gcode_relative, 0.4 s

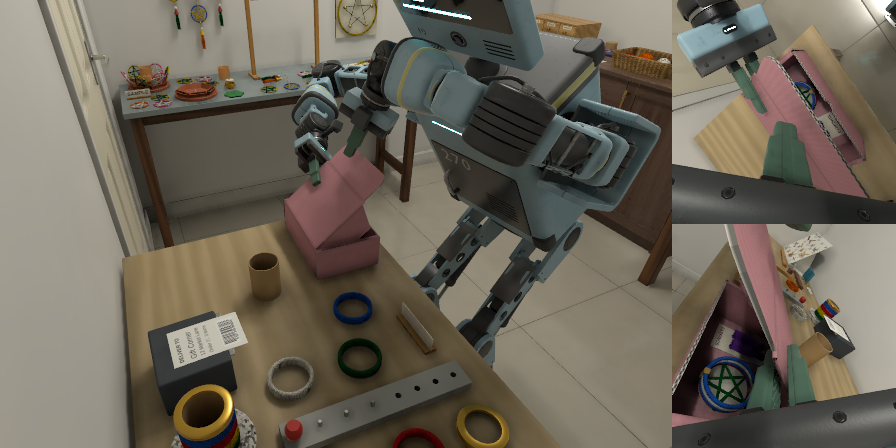R 445 -162 129, 43 87 -24, 61 -9 79, 9. L 394 -109 219, 25 -31 -92, -43 81 -39, 0. Base. Camera 901 623 626, -45 -70 -56, -84 54 0

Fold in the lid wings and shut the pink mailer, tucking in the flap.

T1 G91 G1 X0.0 Y0.0 Z0.0 A0.0 B0.0 C0.0 S0.5
T2 G91 G1 X-18.4 Y11.0 Z-37.0 A-0.3 B0.2 C-1.2 S0.3
